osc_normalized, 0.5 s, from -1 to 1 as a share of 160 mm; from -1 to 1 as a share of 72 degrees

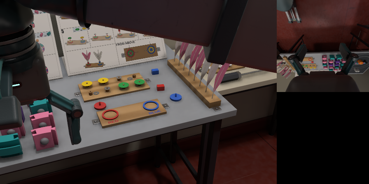R 341 641 316, 0 0 -100, 0 100 0, 96. Base. Camera 12 604 585, 81 -26 -53, -33 -95 -3

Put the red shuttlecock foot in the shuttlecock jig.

[0.000, 0.000, 0.000, 0.000, 0.000, 0.000, -1.00, 0.606, 0.004, 0.001]
